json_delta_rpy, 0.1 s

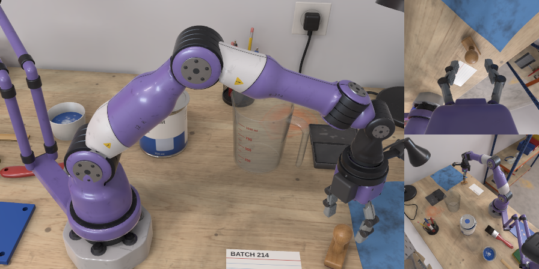R 283 -272 90, 0 0 -100, -7 -100 0, 57. Camera -215 -507 676, 50 60 -63, 77 -64 1

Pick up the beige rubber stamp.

{"arm": {"position": {"x": 0.1, "y": -0.1, "z": -8.1}, "grip": 0.60}}
